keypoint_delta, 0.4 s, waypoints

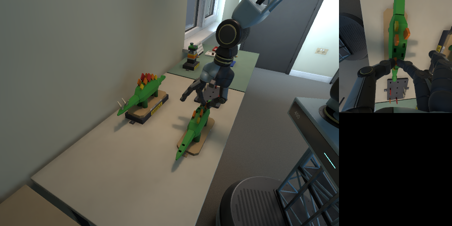R 164 412 604, -13 99 6, -88 -14 45, 0, tips 0 -11 174, 30 95 176, 0 10 177, -30 95 176. Base. Camera 569, 2 61 79, 100 -2 0

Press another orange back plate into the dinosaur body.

R501511500500501499500501499t500537476i500500500m500446456r500501499
